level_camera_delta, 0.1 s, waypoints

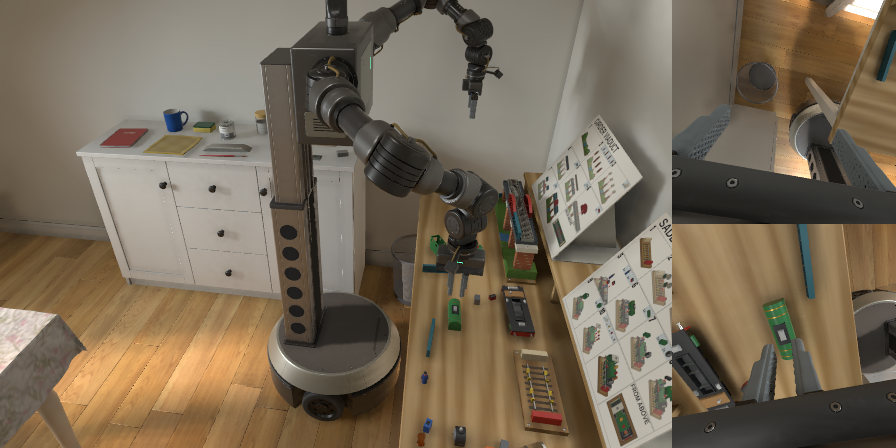R 279 813 936, 0 100 0, -97 0 26, 18. L 501 656 1800, 0 100 0, -19 0 -98, 110. Base. Camera 1716, -2 54 84, 100 3 0

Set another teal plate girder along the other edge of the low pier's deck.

R449523445500501500500 L500500500500500500500 B500500499
